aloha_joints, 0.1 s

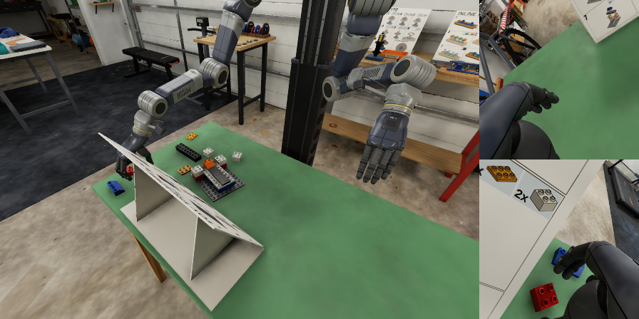R joints 13 35 -23 52 2 -49 21, 646 -227 47, 1 3 -100, 98 -19 0, 59, tips 15 10 125, 23 83 125, 6 84 125, -10 40 66, -22 39 59. L joints 24 -14 32 125 33 -86 -41, 289 371 165, 0 0 -100, -99 -11 0, 96, tips 15 12 123, 21 -106 124, 4 -106 125, -13 -107 122, -28 -104 102. Torso joints 661. Base. Camera 855 416 563, -58 -51 -63, -65 76 -2
[0.420, -0.239, 0.550, 2.188, 0.583, -1.500, -0.720, 1.00, 0.015, 0.012, 0.123, 0.021, -0.106, 0.124, 0.004, -0.106, 0.125, -0.013, -0.107, 0.122, -0.028, -0.104, 0.102, 0.235, 0.607, -0.404, 0.902, 0.038, -0.847, 0.361, 0.61, 0.015, 0.010, 0.125, 0.023, 0.083, 0.125, 0.006, 0.084, 0.125, -0.010, 0.040, 0.066, -0.022, 0.039, 0.059, 0.661, 0.000, 0.000, 0.000]

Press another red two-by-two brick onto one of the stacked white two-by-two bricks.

[0.420, -0.239, 0.550, 2.188, 0.583, -1.500, -0.720, 1.00, 0.015, 0.012, 0.123, 0.021, -0.106, 0.124, 0.004, -0.106, 0.125, -0.013, -0.107, 0.122, -0.028, -0.104, 0.102, 0.268, 0.617, -0.424, 0.886, 0.161, -0.821, 0.149, 0.62, 0.015, 0.010, 0.125, 0.023, 0.083, 0.125, 0.006, 0.083, 0.125, -0.010, 0.040, 0.066, -0.022, 0.039, 0.060, 0.661, 0.000, 0.000, 0.000]
